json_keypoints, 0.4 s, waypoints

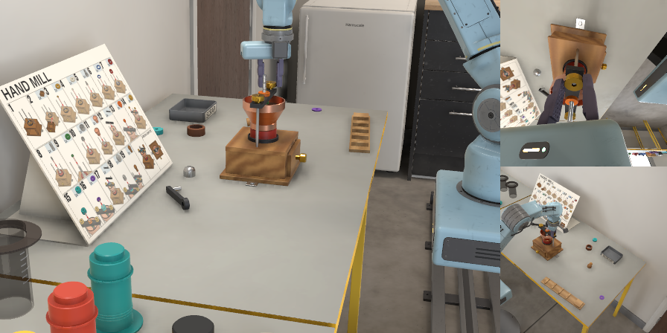R 548 -65 947, -1 0 -100, -92 -38 1, 28. Base. Camera 230 1432 1312, 23 -91 -35, -97 -25 2
{"arm": {"points": [549.1, -65.2, 1067.4, 570.5, -55.7, 947.3, 525.9, -74.1, 947.6]}, "base": [0.0, 0.0, 0.000]}

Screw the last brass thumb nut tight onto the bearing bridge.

{"arm": {"points": [549.6, -65.5, 1067.5, 567.0, -57.2, 947.4, 530.3, -72.6, 947.6]}, "base": [0.0, -0.6, 0.000]}
